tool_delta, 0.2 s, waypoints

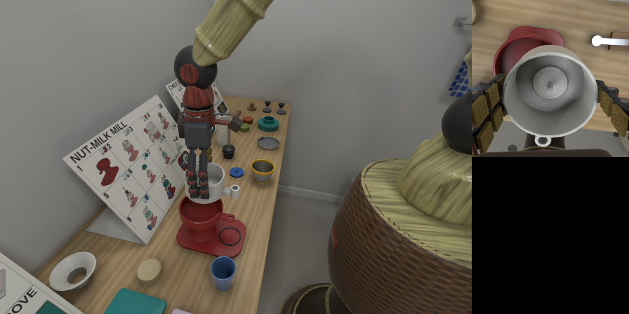R -69 397 466, 1 100 0, 8 -1 100, 102. Base. Camera 574, 2 57 82, 100 -3 0

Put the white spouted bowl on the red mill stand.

R503493503500500500488
